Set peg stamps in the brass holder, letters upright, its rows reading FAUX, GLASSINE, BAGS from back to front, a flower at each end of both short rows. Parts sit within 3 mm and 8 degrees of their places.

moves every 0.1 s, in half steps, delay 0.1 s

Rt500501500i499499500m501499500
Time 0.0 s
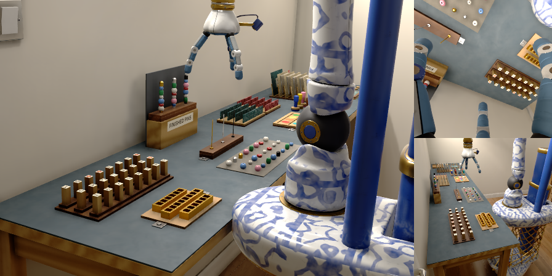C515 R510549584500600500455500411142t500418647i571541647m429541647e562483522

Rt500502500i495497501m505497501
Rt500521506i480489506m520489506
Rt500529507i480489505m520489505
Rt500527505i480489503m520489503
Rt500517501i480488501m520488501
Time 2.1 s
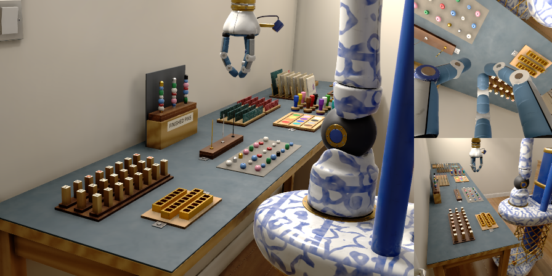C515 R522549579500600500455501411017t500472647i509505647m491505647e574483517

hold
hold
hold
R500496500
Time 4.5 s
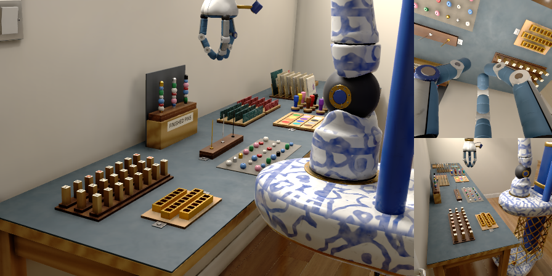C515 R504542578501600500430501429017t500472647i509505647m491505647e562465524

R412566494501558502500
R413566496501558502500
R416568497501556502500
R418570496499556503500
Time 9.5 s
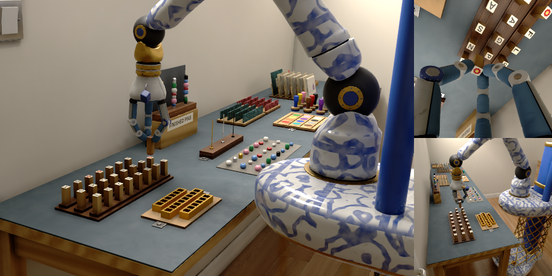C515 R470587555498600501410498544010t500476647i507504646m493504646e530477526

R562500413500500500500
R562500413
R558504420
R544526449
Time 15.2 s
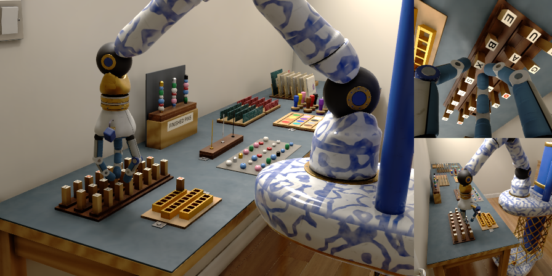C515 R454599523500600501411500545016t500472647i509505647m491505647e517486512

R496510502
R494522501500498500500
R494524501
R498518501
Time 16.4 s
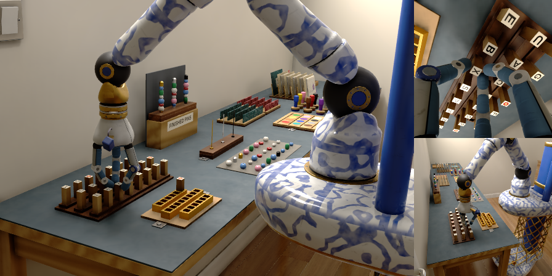C515 R453604523500600501410500544013t500473647i508504646m493504646e514489513

Rm502499499
Rt500502500i498499499m502499499
Rt500502500i498499499
Rt500502500m502499499
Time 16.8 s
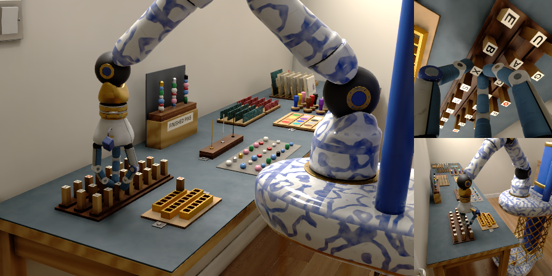C515 R453604523500600501410500544011t500475647i507504646m493504646e514489513

Rt500503499
hold
hold
Rt500503499
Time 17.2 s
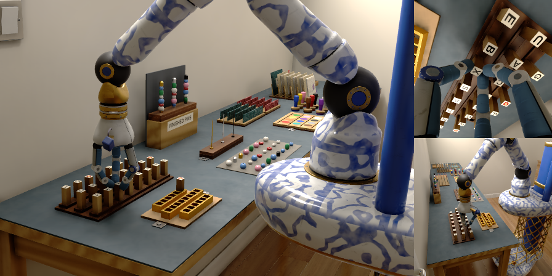C515 R453604523500600501410500544010t500476647i507504646m493504646e514489513

R500488500
R500466500
R510440502
R526420503
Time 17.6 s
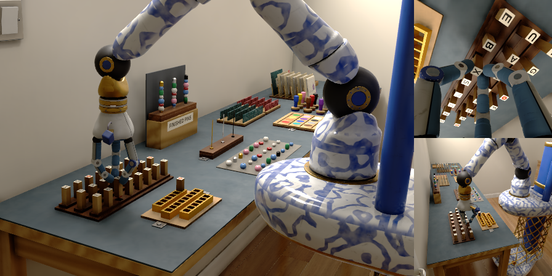C515 R453597523500600501410499544010t500477647i507504646m493504646e518485513

R554430505
R585462509
R603488514502500499500
R607500514
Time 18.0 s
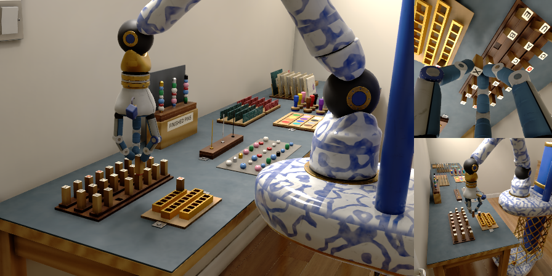C515 R470587525499600501410499544010t500477647i507504646m493504646e534474513

R593518516
R561544523
R529556523502500499500
R511548517
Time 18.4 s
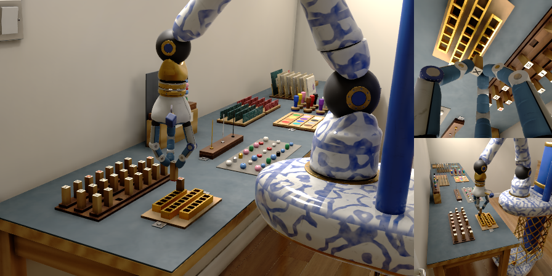C515 R484595529499600501410498544010t500477647i507504646m493504646e538472515

R503528510
hold
R501502502
hold
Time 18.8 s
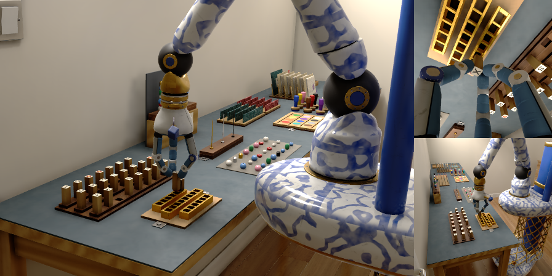C515 R485599530499600502410498544010t500477647i507504646m493504646e535473516

hold
hold
R500502500500498500500
R499504498498496501500
R499506498498496501500
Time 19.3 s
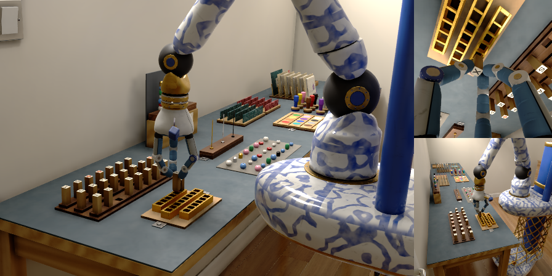C515 R485599530499600501410498543010t500477647i507504646m493504646e535473516

hold
R500504500
R500504500
R500504500
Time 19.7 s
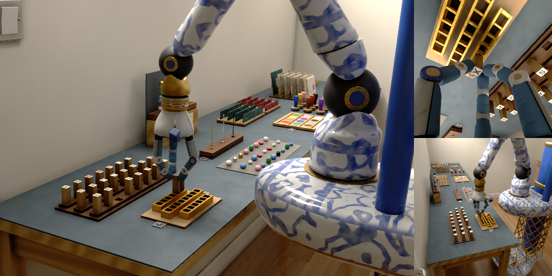C515 R485601530499600501409498542010t500477647i507504646m493504646e534474516

R500506500
R501510502501500502500
R503512501
R502510499501500502500
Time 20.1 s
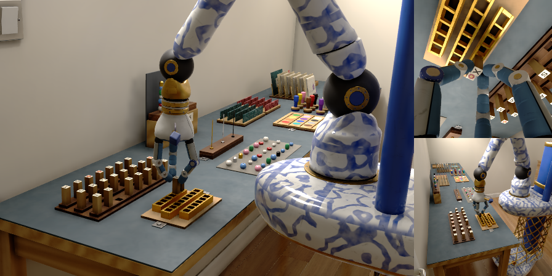C515 R485603530498600501409498542010t500477647i507504646m493504646e533474516

R502510499502500504500
hold
R500502500
hold
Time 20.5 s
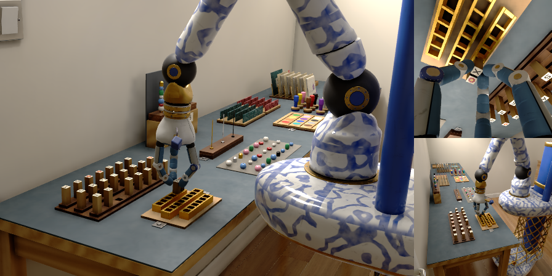C515 R485604530496600502409496542010t500477647i507504646m493504646e532475516

hold
Rt500499500i502501501m498501501
hold
Rt500499500
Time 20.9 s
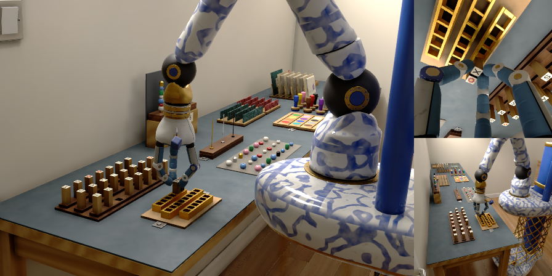C515 R485604530496600502409496542013t500476647i508505647m492505647e532475516

Rt500499500
hold
Rt500499500
Rt500499500
Rt500498500
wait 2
Rt500498500
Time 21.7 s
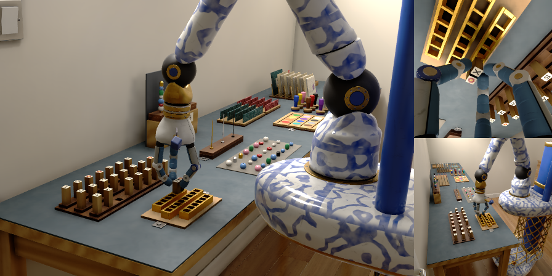C515 R485604530496600502409496542016t500472647i509505647m491505647e532475516

hold
R500496500
R500480500
R495464498500502500500
R477464489500510500500
R458476483499520498500
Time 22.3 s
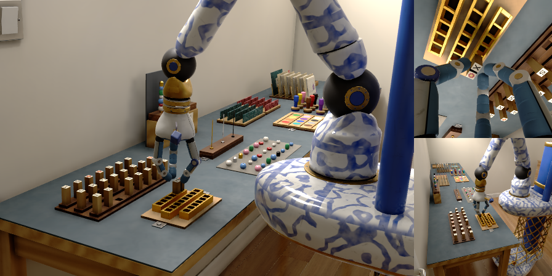C515 R484599529496600502410496543016t500471647i509505647m491505647e535473515

R447490479497536499500
R444498477498550501500
R444500477498560501500
R446500476497564499500
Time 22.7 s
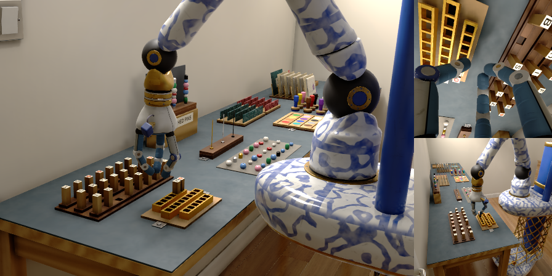C515 R472597525498600502428497569016t500471647i509505647m491505647e529477510

R444500477497564499500
R444500477498564501500
R445500478498564501500
R446500477498564501500
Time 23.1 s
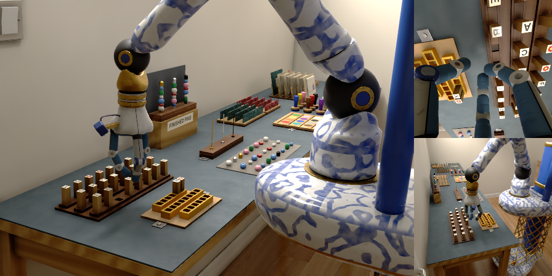C515 R460597520499600501469498595016t500471647i509505647m491505647e521484504

R446500476498564501500
R444500477497564499500
R445504478497562499500
R447508479500556500500
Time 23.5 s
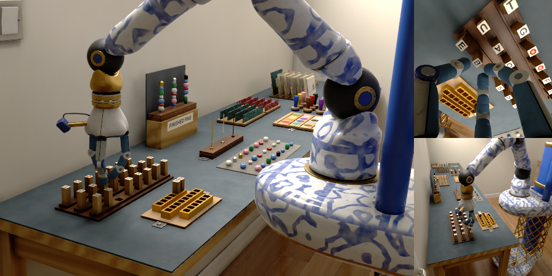C515 R447597515500600500518500598016t500471647i509505647m491505647e513492499

R457510481500542500500
R471510487498526501500
R486506494499512503500
hold
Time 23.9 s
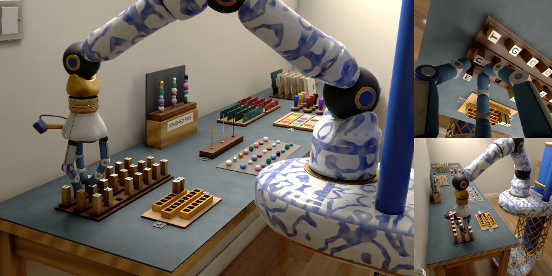C515 R439599511501600500544500590016t500471647i509505647m491505647e509498496

R500500500
hold
R501502502
R500510504
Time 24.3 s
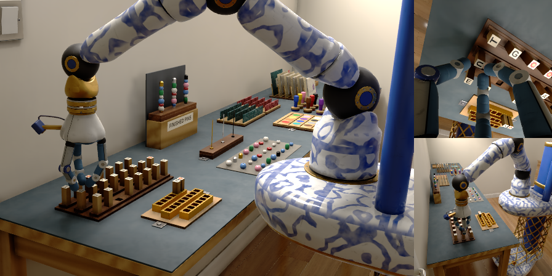C515 R439599511500600500545500589016t500471647i509505647m491505647e509498496

R499520507
R498522505
R499518503
R500510500
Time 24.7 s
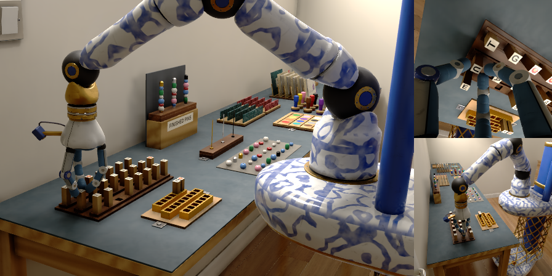C515 R438604512500600500545500589016t500471647i509505647m491505647e507500497

hold
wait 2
Rt500501501i498498499m502499499
hold
Rt500502500
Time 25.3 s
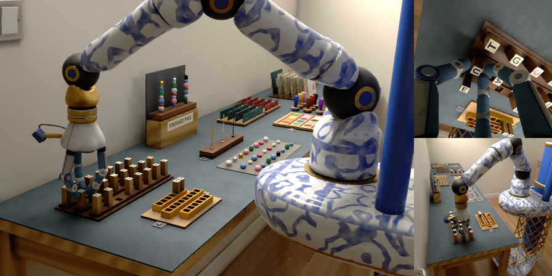C515 R438604512500600500545500589014t500472648i508504646m492504646e507500497

Rt500503500i498499499m502499499
Rt500503499i497499499
Rt500503500m502499499
Rt500503499
Rt500503499
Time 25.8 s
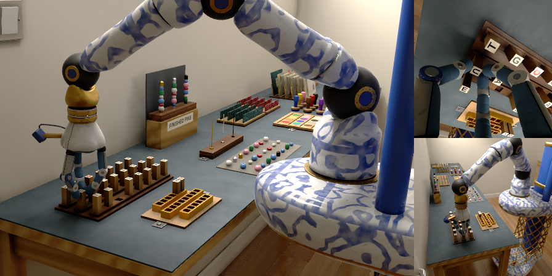C515 R438604512500600500545500589011t500475647i507504646m493504646e507500497

Rt500503499
Rt500503499
hold
hold
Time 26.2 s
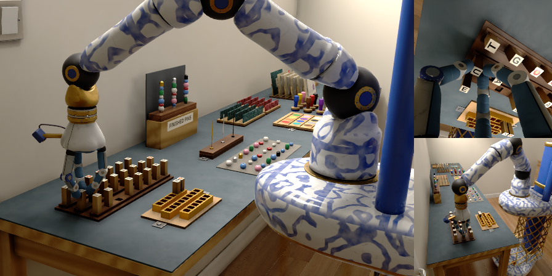C515 R438604512500600500545500589010t500476647i507504646m493504646e507500497

R500476500
R501452502500496500500
R506434504500482500500
R513430505502466499500
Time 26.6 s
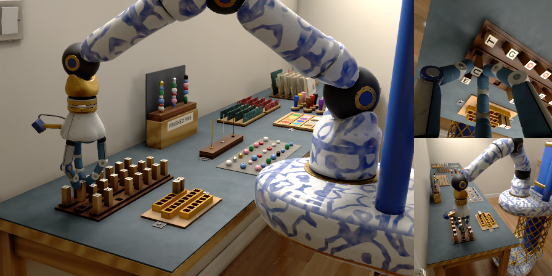C515 R439593513499600500536500593010t500476647i507504646m493504646e510496497

R537448511502448499500e538456508
R557470516500434500500
R568486520500430500500
R572496520502428499500
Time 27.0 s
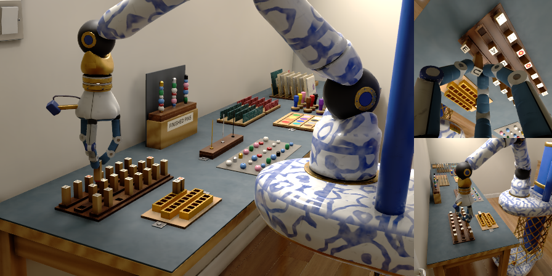C515 R450587516499600500494500600010t500476647i507504646m493504646e520485501

R572500515502428499500
R572500515502428499500
R573498517502428499500
R575498516502428499500
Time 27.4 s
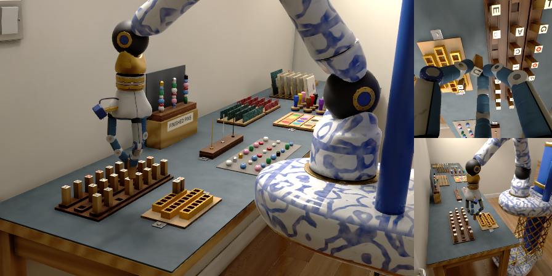C515 R466587519498600501442498582010t500476647i507504646m493504646e531476507

R574502515501432497500
R571508516501438497500
R553528521501456497500
R532548524501474497500
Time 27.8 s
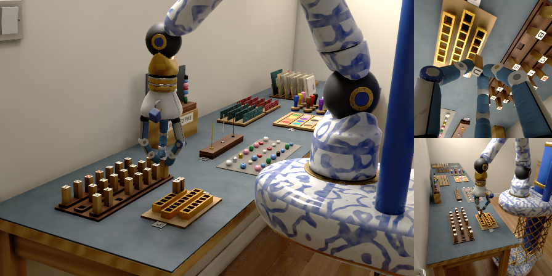C515 R481590523498600501412498548010t500476647i507504646m493504646e539471511

R512552521
R503540514500498500500
R499520507
hold
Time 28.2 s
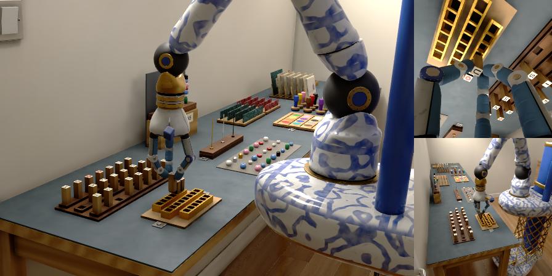C515 R483599526499600501410499544010t500476647i507504646m493504646e534474513

R500500500
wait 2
R500502500501502502500
R500504500499502503500
R501504502
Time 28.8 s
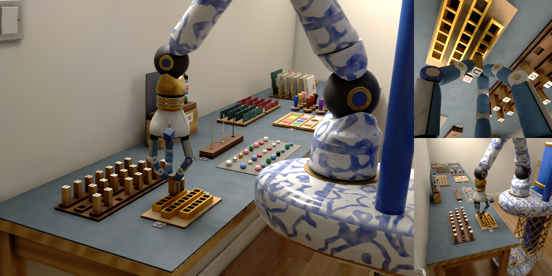C515 R482599526498600502411498545010t500476647i507504646m493504646e534474513

R501504502
R502504499
R502504499
R500506500
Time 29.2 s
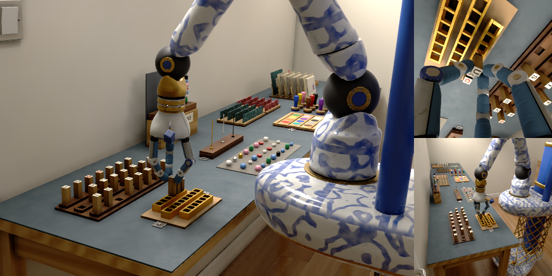C515 R483600526498600501411498545010t500476647i507504646m493504646e533474513

R498508501
R500508500501500502500
R503510501
R503512501501502502500
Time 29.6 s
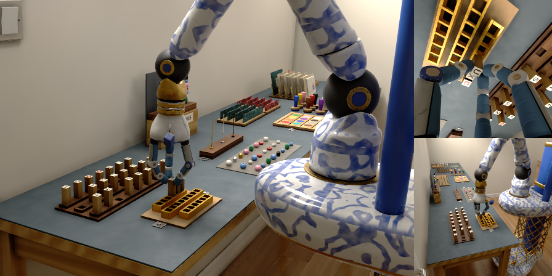C515 R483602526497600501411497545010t500476647i507504646m493504646e532475513

R500512500502502504500
hold
hold
hold
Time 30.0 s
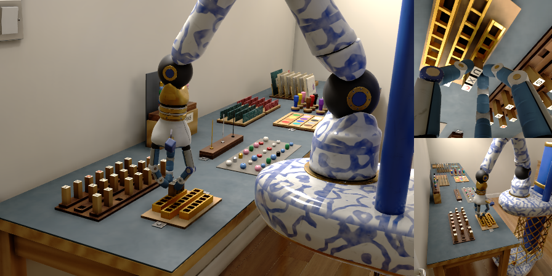C515 R483604526496600502411495545010t500476647i507504646m493504646e531475513

Rt500499500i501500500m499501501
hold
Rt500499500
Rt500499500i501501500m499500500
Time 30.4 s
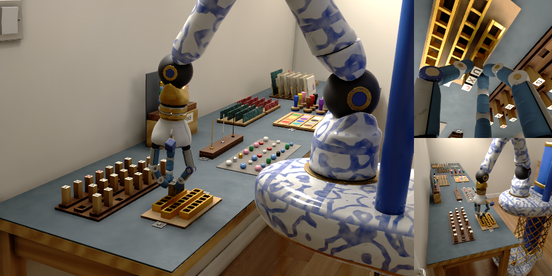C515 R483604526496600502411495545012t500475647i508504647m492505647e532475513

Rt500499500
Rt500499500
Rt500499500
Rt500499500
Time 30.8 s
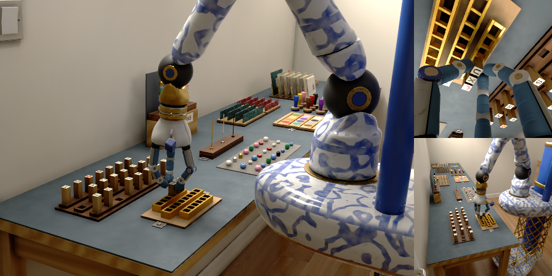C515 R483604526496600502411495545014t500474647i508505647m491505647e532475513

Rt500498500
hold
hold
Rt500499500
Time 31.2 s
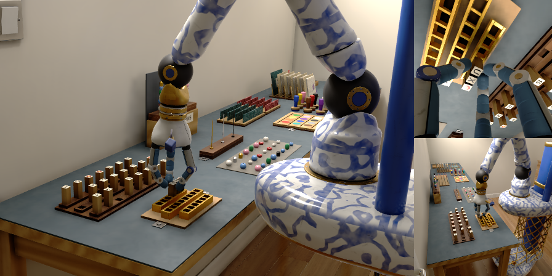C515 R483604526496600502411495545016t500472647i508505647m491505647e532475513

R500496500
R498480501
R492462506
R464466522499498498500
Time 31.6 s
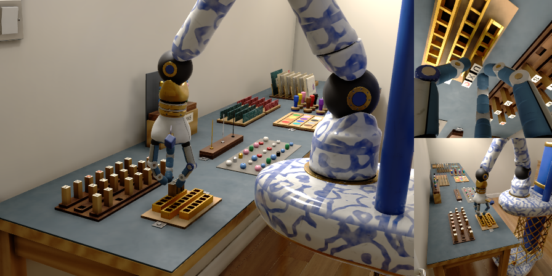C515 R482600527496600502411495545016t500472647i508505647m491505647e534474513

R431478541
R414490552498500496500
R412496553
R419504549499500498500
